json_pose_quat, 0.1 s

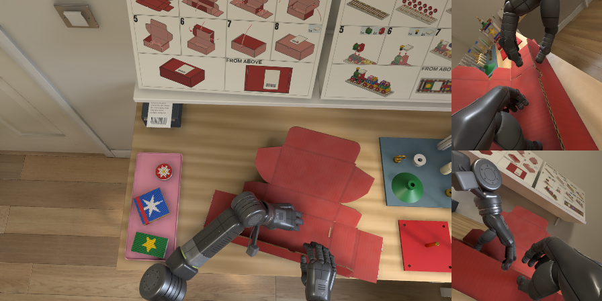R 472 85 79, 55 32 -77, 79 9 60, 26, tips 16 30 123, 21 70 126, 4 71 125, -13 71 122, -27 73 109. L 529 178 17, 6 2 -100, -33 94 0, 69, tips 15 -4 124, 20 -88 125, 4 -88 125, -12 -90 122, -27 -90 109. Base. Camera 317 255 1163, 30 14 -94, 41 -91 -1
{"right": {"position": [0.472, 0.085, 0.079], "rotation": [0.121, 0.595, 0.730, 0.315], "gripper": 0.026, "thumb": [0.016, 0.030, 0.123], "index": [0.021, 0.070, 0.126], "middle": [0.004, 0.071, 0.125], "ring": [-0.013, 0.071, 0.122], "little": [-0.027, 0.073, 0.109]}, "left": {"position": [0.529, 0.178, 0.017], "rotation": [0.029, -0.166, 0.986, 0.003], "gripper": 0.069, "thumb": [0.015, -0.004, 0.124], "index": [0.020, -0.088, 0.125], "middle": [0.004, -0.088, 0.125], "ring": [-0.012, -0.090, 0.122], "little": [-0.027, -0.090, 0.109]}, "base": [0.000, 0.000, 0.000]}

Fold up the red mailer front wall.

{"right": {"position": [0.436, 0.080, 0.071], "rotation": [0.138, 0.573, 0.725, 0.356], "gripper": 0.025, "thumb": [0.015, 0.030, 0.123], "ring": [-0.013, 0.071, 0.121]}, "left": {"position": [0.527, 0.179, 0.006], "rotation": [0.025, -0.164, 0.986, 0.003], "gripper": 0.067, "thumb": [0.015, -0.007, 0.125], "index": [0.021, -0.089, 0.126], "middle": [0.004, -0.089, 0.125], "little": [-0.028, -0.092, 0.108]}}
